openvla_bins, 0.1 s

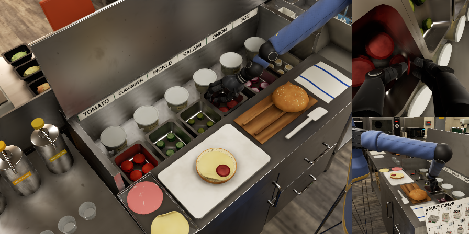R 181 -91 1775, -62 46 63, -78 -44 -45, 13, tips 0 -19 177, 15 17 178, -15 17 178. Base. Camera 1369, -7 -64 -77

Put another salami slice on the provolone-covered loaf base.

128 128 128 128 128 128 7 128 129 128 128 128 128 128 127 128 128 128 128
